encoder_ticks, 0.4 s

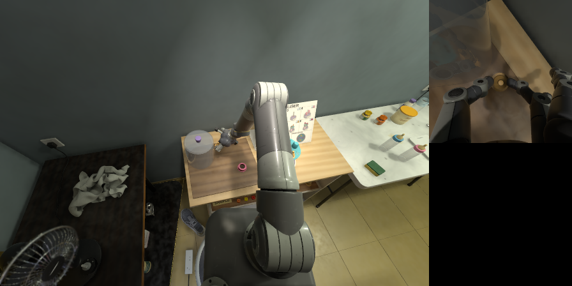R joints 1 69 4 91 -96 -26 137, 676 136 71, 24 43 -87, 91 -42 5, 25, tips 0 -26 175, 30 106 170, 0 22 177, -30 106 171. Torso joints 956. Camera 12 158 1034, 57 1 -82, 1 -100 0
2061,2828,2091,3084,953,1753,3608,25,0,-26,175,30,106,170,0,22,177,-30,106,171,956

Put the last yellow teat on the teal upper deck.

2058,2823,2088,3086,948,1749,3617,10,0,-18,173,30,95,176,0,11,173,-30,100,174,956
